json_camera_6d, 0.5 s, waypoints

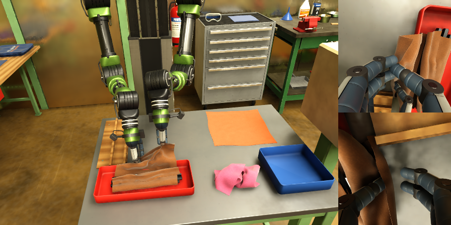R -121 179 992, 14 82 56, -2 -56 83, 15, tips 0 -16 144, 12 17 145, -12 16 146. L -25 111 949, 3 82 57, 9 57 -82, 0, tips 0 2 144, 12 -4 147, -12 -4 147. Base. Camera 1560, -4 -84 -54
{"right": {"position": [-0.121, 0.179, 0.992], "rotation": [-0.990, 0.129, 0.064, -0.020, -0.565, 0.825], "gripper": 0.015, "thumb": [0.000, -0.016, 0.144], "index": [0.012, 0.017, 0.145], "middle": [-0.012, 0.016, 0.146]}, "left": {"position": [-0.025, 0.111, 0.949], "rotation": [0.995, -0.079, 0.059, 0.093, 0.569, -0.817], "gripper": 0.000, "thumb": [0.000, 0.002, 0.144], "index": [0.012, -0.004, 0.147], "middle": [-0.012, -0.004, 0.147]}, "base": [0.000, 0.000, 0.000]}

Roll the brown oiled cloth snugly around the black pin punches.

{"right": {"position": [-0.121, 0.179, 0.987], "rotation": [-0.990, 0.129, 0.064, -0.020, -0.564, 0.825], "gripper": 0.004, "thumb": [0.000, -0.010, 0.145], "index": [0.012, 0.011, 0.146], "middle": [-0.012, 0.009, 0.146]}, "left": {"position": [-0.026, 0.111, 0.949], "rotation": [0.995, -0.079, 0.059, 0.093, 0.568, -0.817], "gripper": 0.000, "thumb": [0.000, -0.020, 0.131], "index": [0.012, 0.015, 0.137], "middle": [-0.012, 0.015, 0.136]}, "base": [0.000, 0.000, 0.000]}
